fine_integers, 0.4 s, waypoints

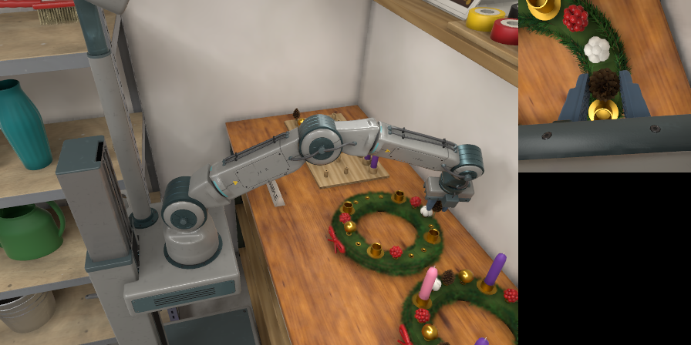R 748 -90 118, 11 32 -94, 94 -33 0, 31. Base. Camera 84 -814 909, 16 78 -61, 97 -22 -2
74782,-8988,11788,-23750,-16798,-4198,3074,0,0,0

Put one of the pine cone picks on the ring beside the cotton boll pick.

74639,-9351,10362,-23759,-16792,-4202,2841,0,0,-4
